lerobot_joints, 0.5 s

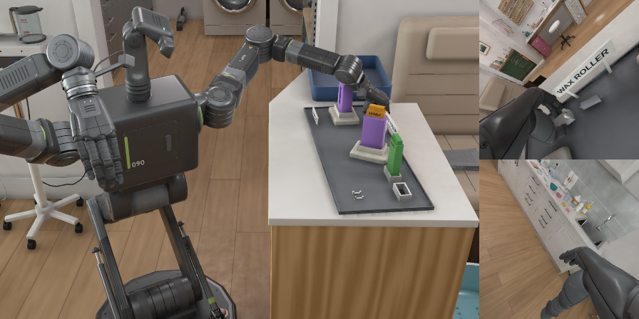R joints 148 45 -89 103 -79 98 -121, 429 -174 307, 0 0 -100, 100 0 0, 96, tips 15 -12 123, 21 106 124, 4 106 125, -13 107 122, -28 104 102. L joints 78 135 -81 100 73 -56 43, 113 759 23, -13 5 -99, -37 -93 0, 17, tips 15 -30 124, 24 -62 125, 6 -62 125, -10 -40 62, -21 -40 55. Torso joints 187. Base. Camera 1357 -330 862, -77 37 -52, 44 90 -3
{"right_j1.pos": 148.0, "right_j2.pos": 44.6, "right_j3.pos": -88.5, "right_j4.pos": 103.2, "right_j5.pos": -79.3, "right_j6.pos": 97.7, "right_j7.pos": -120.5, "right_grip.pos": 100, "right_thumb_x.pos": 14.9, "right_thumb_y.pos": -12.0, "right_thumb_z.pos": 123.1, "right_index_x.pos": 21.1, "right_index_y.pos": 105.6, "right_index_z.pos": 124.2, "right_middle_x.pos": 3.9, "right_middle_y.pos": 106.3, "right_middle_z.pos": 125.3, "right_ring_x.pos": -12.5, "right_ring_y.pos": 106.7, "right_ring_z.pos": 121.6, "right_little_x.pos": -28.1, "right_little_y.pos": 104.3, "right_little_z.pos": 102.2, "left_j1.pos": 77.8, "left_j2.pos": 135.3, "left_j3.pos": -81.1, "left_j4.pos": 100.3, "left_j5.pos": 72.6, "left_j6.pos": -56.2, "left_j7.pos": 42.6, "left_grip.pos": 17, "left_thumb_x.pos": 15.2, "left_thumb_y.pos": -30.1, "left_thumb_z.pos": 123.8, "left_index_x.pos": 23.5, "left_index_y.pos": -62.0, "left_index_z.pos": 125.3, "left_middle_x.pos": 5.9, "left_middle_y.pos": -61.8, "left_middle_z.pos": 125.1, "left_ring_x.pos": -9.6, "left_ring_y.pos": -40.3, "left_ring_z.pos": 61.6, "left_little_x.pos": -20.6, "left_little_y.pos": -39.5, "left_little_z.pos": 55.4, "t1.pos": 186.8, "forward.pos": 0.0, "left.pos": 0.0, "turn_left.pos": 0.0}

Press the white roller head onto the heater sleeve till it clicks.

{"right_j1.pos": 148.0, "right_j2.pos": 44.6, "right_j3.pos": -88.5, "right_j4.pos": 103.2, "right_j5.pos": -79.3, "right_j6.pos": 97.6, "right_j7.pos": -120.5, "right_grip.pos": 100, "right_thumb_x.pos": 14.9, "right_thumb_y.pos": -12.0, "right_thumb_z.pos": 123.1, "right_index_x.pos": 21.1, "right_index_y.pos": 105.6, "right_index_z.pos": 124.2, "right_middle_x.pos": 3.9, "right_middle_y.pos": 106.3, "right_middle_z.pos": 125.3, "right_ring_x.pos": -12.6, "right_ring_y.pos": 106.7, "right_ring_z.pos": 121.6, "right_little_x.pos": -28.2, "right_little_y.pos": 104.3, "right_little_z.pos": 102.2, "left_j1.pos": 77.3, "left_j2.pos": 135.4, "left_j3.pos": -79.8, "left_j4.pos": 99.9, "left_j5.pos": 73.6, "left_j6.pos": -57.0, "left_j7.pos": 41.8, "left_grip.pos": 2, "left_thumb_x.pos": 17.1, "left_thumb_y.pos": -49.1, "left_thumb_z.pos": 117.4, "left_index_x.pos": 22.0, "left_index_y.pos": -52.4, "left_index_z.pos": 122.2, "left_middle_x.pos": 5.5, "left_middle_y.pos": -51.8, "left_middle_z.pos": 121.1, "left_ring_x.pos": -9.6, "left_ring_y.pos": -41.3, "left_ring_z.pos": 57.4, "left_little_x.pos": -20.7, "left_little_y.pos": -39.7, "left_little_z.pos": 53.0, "t1.pos": 186.8, "forward.pos": -0.1, "left.pos": 0.0, "turn_left.pos": 0.0}
